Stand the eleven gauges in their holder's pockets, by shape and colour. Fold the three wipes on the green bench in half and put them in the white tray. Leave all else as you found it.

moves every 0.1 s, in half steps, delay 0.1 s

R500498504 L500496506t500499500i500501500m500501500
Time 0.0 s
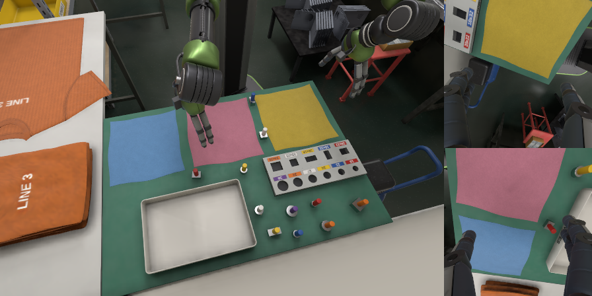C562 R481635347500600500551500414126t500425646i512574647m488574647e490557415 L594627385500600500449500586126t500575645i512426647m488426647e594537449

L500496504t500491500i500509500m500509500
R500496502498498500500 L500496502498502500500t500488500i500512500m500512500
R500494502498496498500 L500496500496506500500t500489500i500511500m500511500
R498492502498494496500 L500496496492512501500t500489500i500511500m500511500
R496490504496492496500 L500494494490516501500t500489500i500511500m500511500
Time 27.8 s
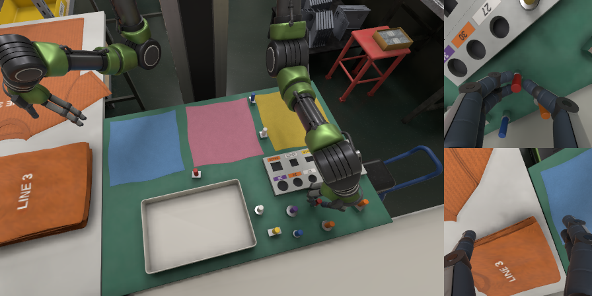C562 R375636353500600500599500487126t500425646i512574647m488574647e433624413 L573661293495600503587506450012t500515645i512486646m488488647e547609386

L500498502t500496501i500504501m500505500
L500494502t500501501i500505500m500501500
L500488502t500498499i500503499m500503499
L500476502t500492496i500506497m500507497
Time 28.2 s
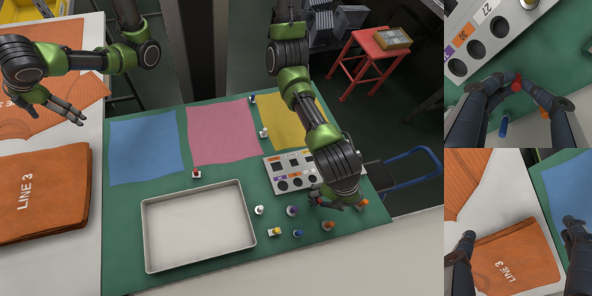C562 R375636353500600500599500487126t500425646i512574647m488574647e433624413 L573661293495600503587506450007t500513646i512489648m488491648e547609386

L500462502t500488494i500507496m500509496
L500446502t500490495
L500434504500500498500t500490496i500508496
L502426504t500491497i500509496
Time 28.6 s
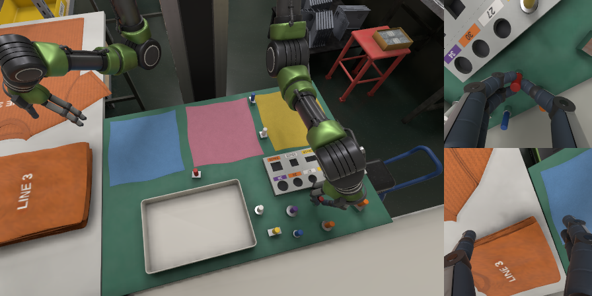C562 R375636353500600500599500487126t500425646i512574647m488574647e433624413 L573656294495600503587506450003t500511644i512490647m488493646e547609386

L507422509
L525430520
L544444532
L559466545
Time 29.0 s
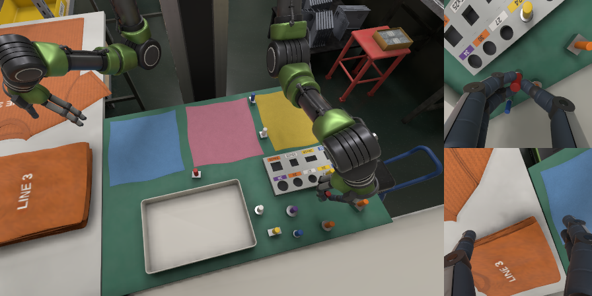C562 R374636353500600500599500487126t500425646i512574647m488574647e433624413 L575643295496600503587505450003t500511645i512490646m488493646e549609385

L568482552
L572492556500502498500
L572496556
L572498554
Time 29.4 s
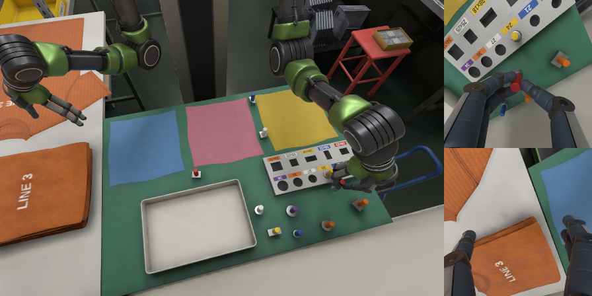C562 R375636353500600500599500487126t500425646i512574647m488574647e433624413 L585640303496600503586505450003t500511645i512490646m488493646e552611390

L574500556
L574498554
L574498556
L574498556500500498500
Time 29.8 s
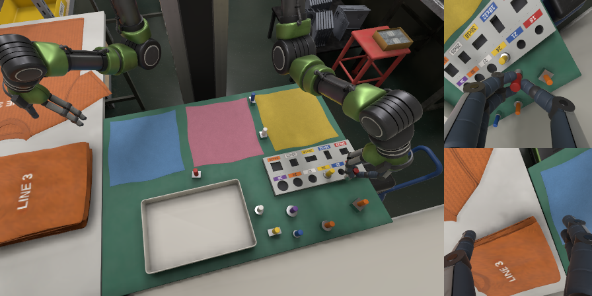C562 R375636353500600500599500487126t500425646i512574647m488574647e433624413 L597640311496600503586505450003t500511645i512490646m488493646e556613395

L572500556
L568510554
L562524547
L547540534
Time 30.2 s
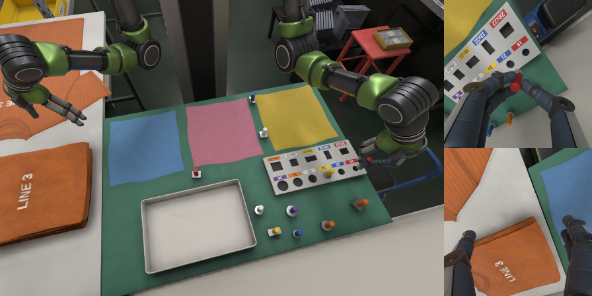C562 R375636353500600500599500487126t500425646i512574647m488574647e433624413 L608641319497600503586504450003t500511645i512490646m488493646e559615400

L528554522
L513556511
L506552506
L502540504
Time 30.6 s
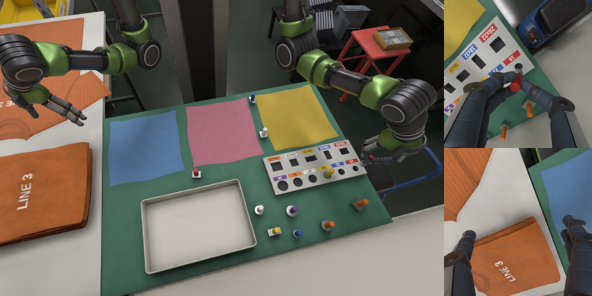C562 R375636353500600500599500487126t500425646i512574647m488574647e433624413 L612648322497600503586504450003t500511645i512490646m488493646e559616402

L500528502
L498516502
hold
hold
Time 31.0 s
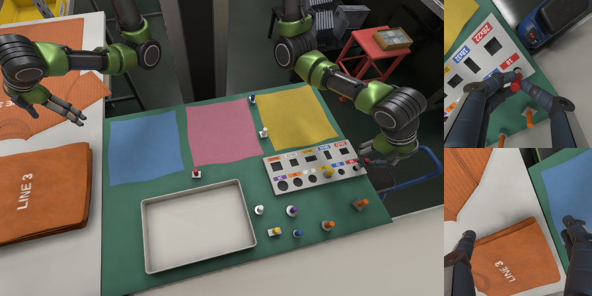C562 R375636353500600500599500487126t500425646i512574647m488574647e433624413 L613654322497600503586504450003t500511645i512490646m488493646e558616403

hold
L500498502
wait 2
L500500500502500504500
L500502500504500506500
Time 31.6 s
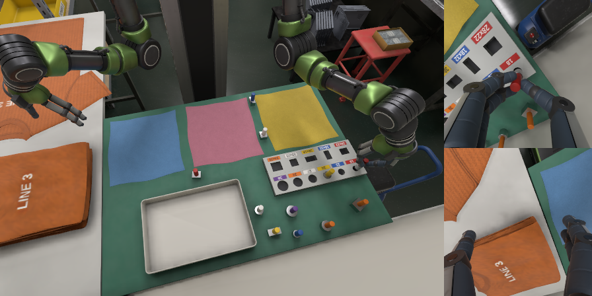C562 R375636353500600500599500487126t500425646i512574647m488574647e433624413 L613654322497600503586504450003t500511645i512490646m488493646e558616403

L500504500505500508500
L500506500
L500506500
L500506500
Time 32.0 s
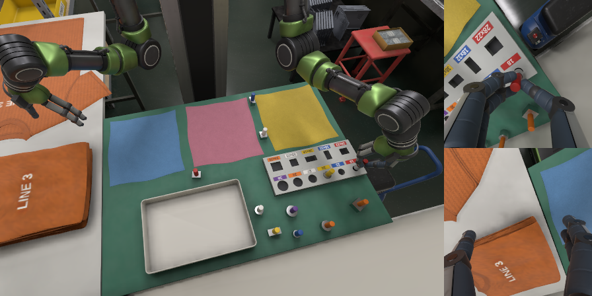C562 R375636353500600500599500487126t500425646i512574647m488574647e433624413 L613655322493600506586509450003t500511645i512490646m488493646e559615402

hold
L500504502
L500504502
L500506502
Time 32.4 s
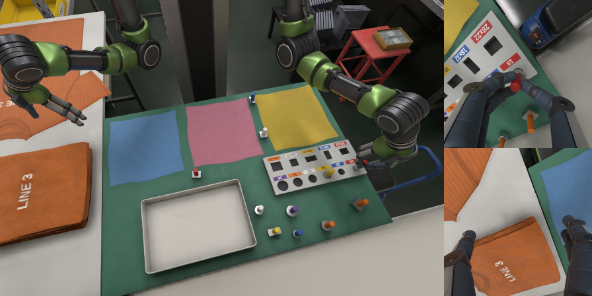C562 R375636353500600500599500487126t500425646i512574647m488574647e433624413 L613656322493600506586509450003t500511645i512490646m488493646e560615402

L500508502
L500508502
L500510502
L500508502
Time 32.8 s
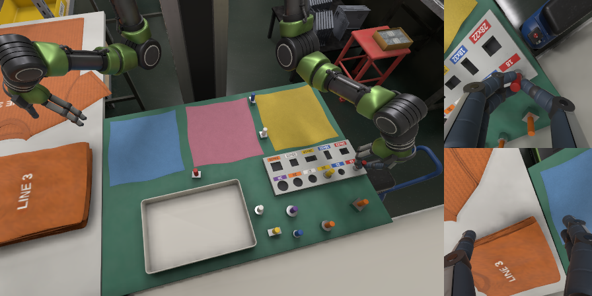C562 R375636353500600500599500487126t500425646i512574647m488574647e433624413 L613658322493600506586509450003t500511645i512490646m488493646e559615402

L500508502
hold
L500504502
hold
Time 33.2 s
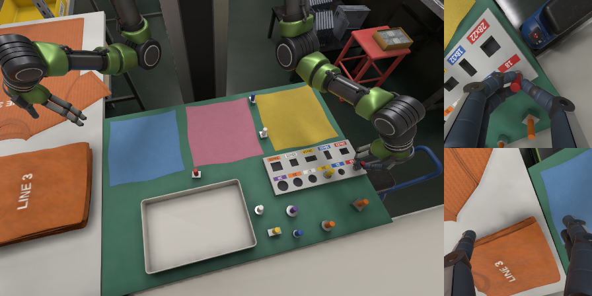C562 R375636353500600500599500487126t500425646i512574647m488574647e433624413 L613659322493600506586509450003t500511645i512490646m488493646e559616402

L498502502
L498502502
L500502502
L500502502
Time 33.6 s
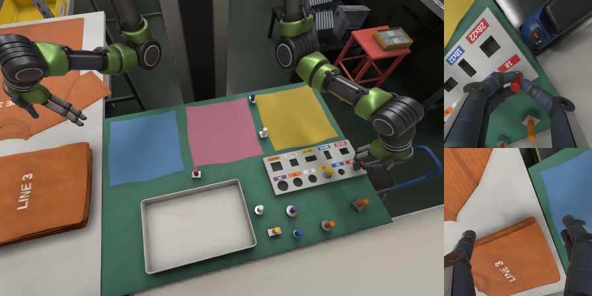C562 R375636353500600500599500487126t500425646i512574647m488574647e433624413 L613659322493600506586509450003t500511645i512490646m488493646e559616402

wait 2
Lt500496498i500505498m500503499
Lt500501500i500500501m500500501
Lt500502500i500498500m500498500
Lt500502500i500497500m500497500
Lt500503500i500496500m500496500
Lt500508500i500492499m500488500
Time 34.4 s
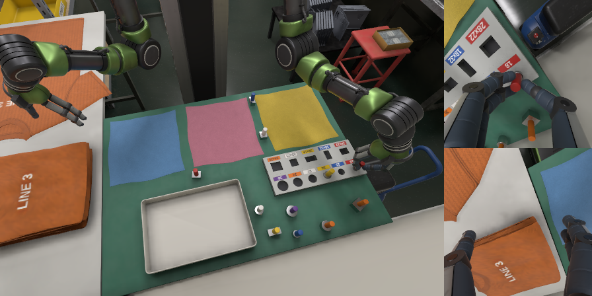C562 R375636353500600500599500487126t500425646i512574647m488574647e433624413 L613660322493600506586509450008t500514645i512487647m488491646e559616402

Lt500512501i500488500m500483500
Lt500509501i500491500m500487500
Lm500493500
hold
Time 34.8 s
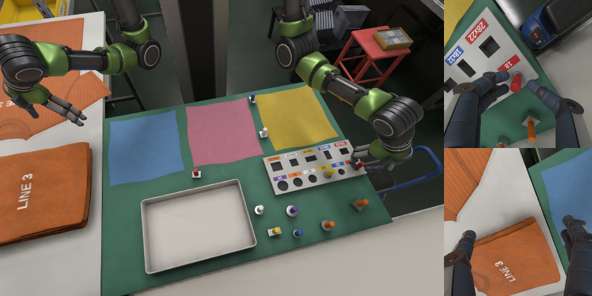C562 R375636353500600500599500487126t500425646i512574647m488574647e433624413 L613660322493600506586509450029t500524645i512477647m488477647e559616402

Lt500501500
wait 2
L500490502
L500480502
L500462500
L500446498500498500500
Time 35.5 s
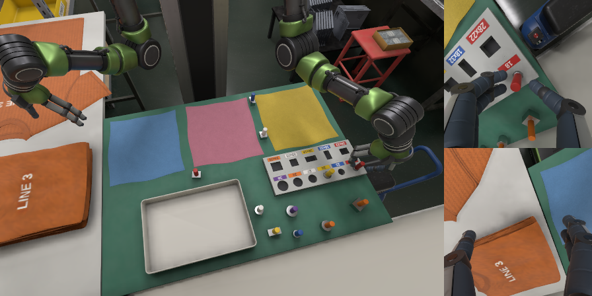C562 R375636353500600500599500487126t500425646i512574647m488574647e433624413 L613658322493600506586509450033t500525646i512476647m488475647e559616402

L497436484500494500500
L493434467500488498500
L488450447498480498500
L486468429498474496500
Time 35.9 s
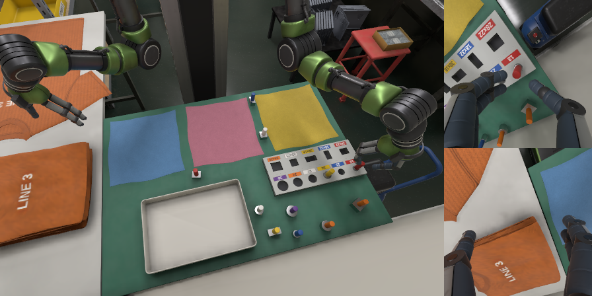C562 R375636353500600500599500487126t500425646i512574647m488574647e433624413 L612649319494600505588508453033t500525646i512476647m488475647e561613397

L484486419498470496500
L483494412498468496500
L483498410496468496500
L483504412496468496500
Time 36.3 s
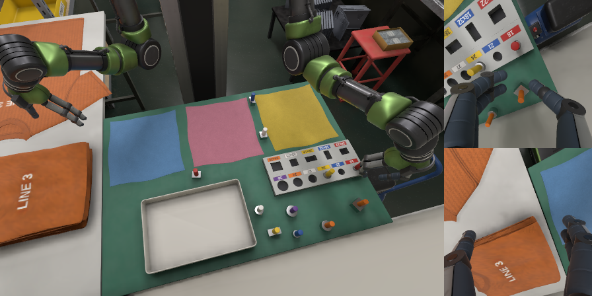C562 R375636353500600500599500487126t500425646i512574647m488574647e433624413 L610647308494600504594507466033t500525646i512476647m488475647e562608389

L484524426496472496500
L486546443496476496500
L493562465
L497564484
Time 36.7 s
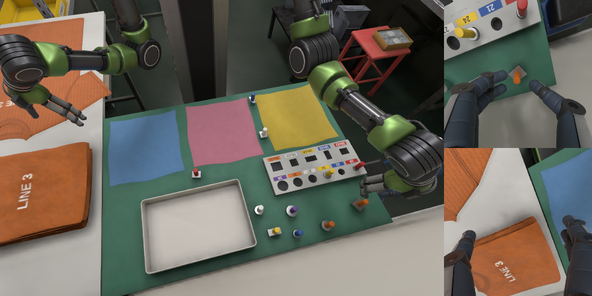C562 R375636353500600500599500487126t500425646i512574647m488574647e433624413 L608651295496600502598504482033t500525646i512476647m488475647e562600377

L498556496
L498540500
L498524502
hold
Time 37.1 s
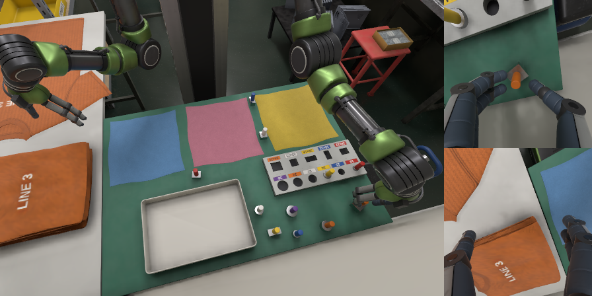C562 R375636353500600500599500487126t500425646i512574647m488574647e433624413 L607660293497600501599503484033t500525646i512476647m488475647e562599376

hold
hold
hold
Lt500495500i500505500m500504500
Lm500505500
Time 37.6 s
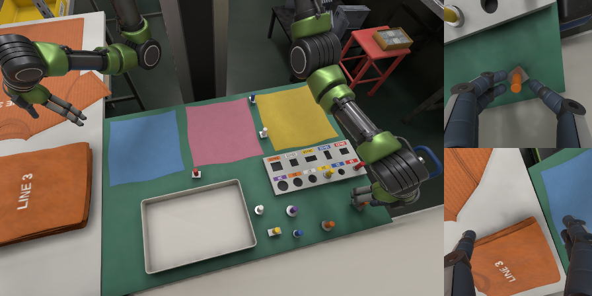C562 R375636353500600500599500487126t500425646i512574647m488574647e433624413 L607661293497600501599503484033t500525646i512476647m488475647e562599376

Lt500495500i500505500m500505500
Lt500495500i500505500m500505500
Lt500495500i500505500m500505500
Lt500495500i500505500m500505500
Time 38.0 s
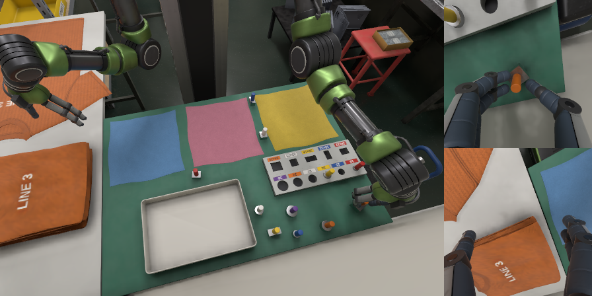C562 R375636353500600500599500487126t500425646i512574647m488574647e433624413 L607661293497600501599503484020t500519646i512482647m488481647e562599377

Lt500495500i500505500m500505500
Lt500495500i500505500m500505500
Lt500495500i500506500m500505500
Lt500495500i500506500m500505500
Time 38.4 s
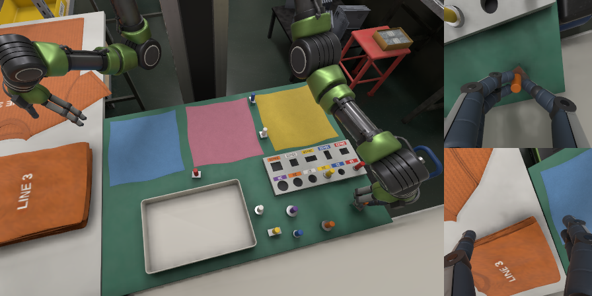C562 R375636353500600500599500487126t500425646i512574647m488574647e433624413 L607661293497600501599503484010t500513646i512487647m488486647e562599377

Lt500500499i500506500m500501500
Lt500496498i500503499m500503499
Lt500490496i500506497m500507497
Lt500485493i500509495m500510495
